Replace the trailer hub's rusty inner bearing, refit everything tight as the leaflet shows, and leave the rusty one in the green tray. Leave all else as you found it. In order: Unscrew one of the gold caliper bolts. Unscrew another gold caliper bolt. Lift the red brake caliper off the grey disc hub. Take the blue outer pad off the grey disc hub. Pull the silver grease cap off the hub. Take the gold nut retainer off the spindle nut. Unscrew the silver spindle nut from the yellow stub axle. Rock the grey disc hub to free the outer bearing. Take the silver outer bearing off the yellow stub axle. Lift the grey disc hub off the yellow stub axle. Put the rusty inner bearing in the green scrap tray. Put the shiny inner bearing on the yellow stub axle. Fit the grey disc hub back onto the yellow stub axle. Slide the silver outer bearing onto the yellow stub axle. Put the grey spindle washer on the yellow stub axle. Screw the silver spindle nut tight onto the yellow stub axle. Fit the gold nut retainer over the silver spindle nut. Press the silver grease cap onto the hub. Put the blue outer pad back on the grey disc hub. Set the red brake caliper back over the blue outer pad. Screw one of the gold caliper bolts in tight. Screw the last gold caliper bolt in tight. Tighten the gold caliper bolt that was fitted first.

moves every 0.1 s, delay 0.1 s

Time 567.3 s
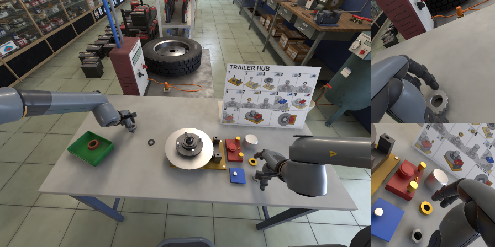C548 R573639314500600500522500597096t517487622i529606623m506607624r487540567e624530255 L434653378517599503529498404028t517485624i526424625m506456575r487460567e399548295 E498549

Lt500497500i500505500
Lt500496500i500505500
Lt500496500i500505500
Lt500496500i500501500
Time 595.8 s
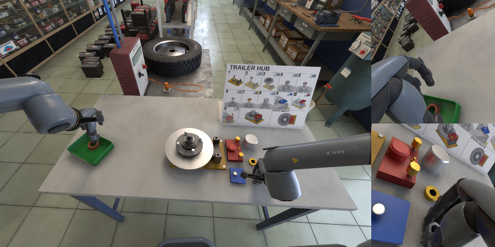C548 R573653315500600500546500589016t517527624i524553625m506567624r487540567e620539277 L423614338500600500529500404029t518484608i527422609m506456575r487460566e379527252 E498549

Rt502525492i499491496m500488496
Rt502518494r500500497
R500500500t501509497i499494498m500496499r500500497
Rt502510496i499491497m500498500r500500497
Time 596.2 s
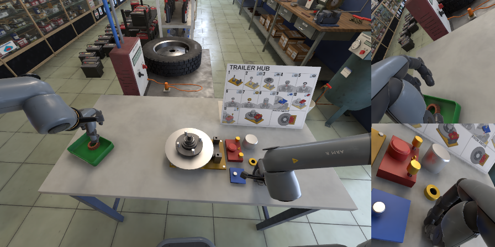C548 R573654314500600500546500589000t517542620i524551623m506555621r487540563e620539277 L423614338500600500529500404029t518484608i527422609m506456575r487460566e379527252 E498549

Rt500496503i500500501m500502504r500500504
Rt500497503i500501501m500501503
Rt501499502m500499502
R500500500t501504501m500496501
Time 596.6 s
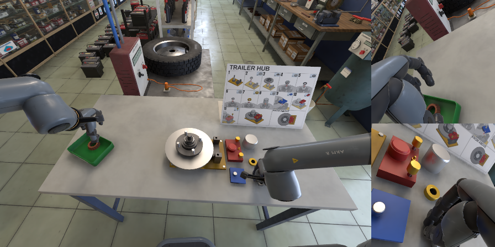C548 R573653315500600500545500589000t516538623i524551624m506556624r487540566e620539277 L423614338500600500529500404029t518484608i527422609m506456575r487460566e379527252 E498549

Rm500496500
Rt501507498i500496499m500497499r500500499
Rt502515495i499492497m500494497r500500497
Rt503520491i499489495m500492495
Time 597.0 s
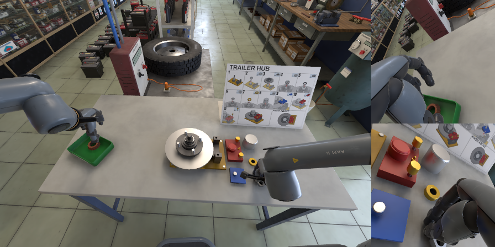C548 R573653314500600500545500589000t516541624i524552625m506552624r487540566e620539277 L423614338500600500529500404029t518484608i527422609m506456575r487460566e379527252 E498549

Rt503520491i499489495m500492495r500500497
Rt502511496i499493497m500497498r500500497
Rt501502499i500498499m500501501r500500497
Rt501500499i500499499m500501501r500500497
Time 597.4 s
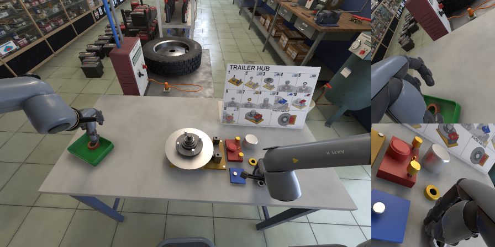C548 R573653314500600500546500589000t516543623i524552625m506551623r487540562e620539277 L423614338500600500529500404029t518484608i527422609m506456575r487460566e379527252 E498549

R500498500r500501498
R500491500i500498500
R500485500500499500500t500501500i500499500m500501500r500501500
R501485498500495500500t500494501i501506501m500507501r500500502
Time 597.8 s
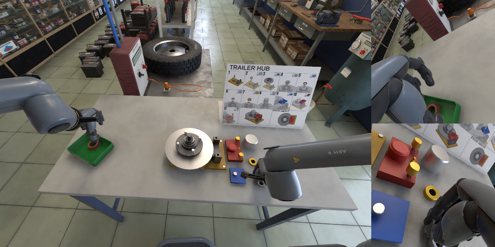C548 R573651314500600500545500589000t516541622i524553625m506551624r487541559e621537273 L423614338500600500529500404029t518484608i527422609m506456575r487460566e379527252 E498549

R502488496501491500500t500484501i502518501m500517501r500499505
R502492495501490500500t500479500i502521500m500520500r500499507
R502494495500490500500t500484500m500515500e508500472
R502495495500489500500
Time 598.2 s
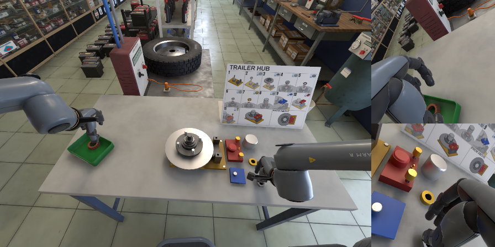C548 R574646313500600500534500594029t516524623i526570625m506570624r487540566e624535262 L423614338500600500529500404029t518484608i527422609m506456575r487460566e379527252 E498549

R504495495500489500500t501498500i500501499
R503494495501489501500
R502495495501489501500
R502495495500490500500
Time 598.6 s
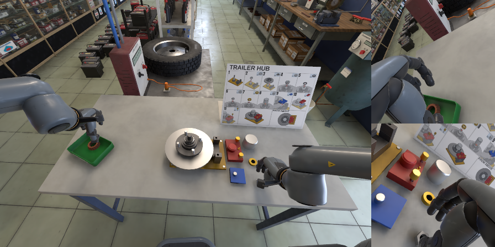C548 R575644310500600500517500598037t517520623i526573624m506574625r487540567e626534250 L423614338500600500529500404029t518484608i527422609m506456575r487460566e379527252 E498549

R503495496500491500500
hold
hold
R500500500500500500500
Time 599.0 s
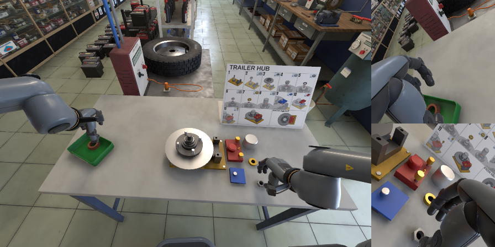C548 R576642309500600500507500600037t517520623i526573624m506574625r487540567e626533244 L423614338500600500529500404029t518484608i527422609m506456575r487460566e379527252 E498549

hold
R500503500
R500511498
R501517498
